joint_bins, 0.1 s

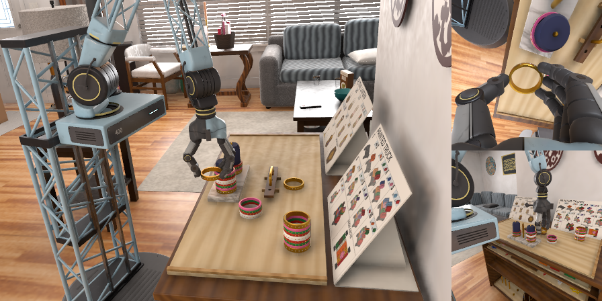R joints -20 25 -25 139 32 20 -62, 485 -18 156, 1 0 -100, 88 48 1, 66, tips 0 -47 175, 30 29 177, 0 42 178, -30 30 178. Torso joints 575. Base. Camera 1045 -1046 723, -41 82 -40, 91 41 -7

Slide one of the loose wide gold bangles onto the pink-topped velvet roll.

122 122 131 128 114 132 150 86 128 128 128 128 128 128 128 128 128 128 128 128 127 128 128 128
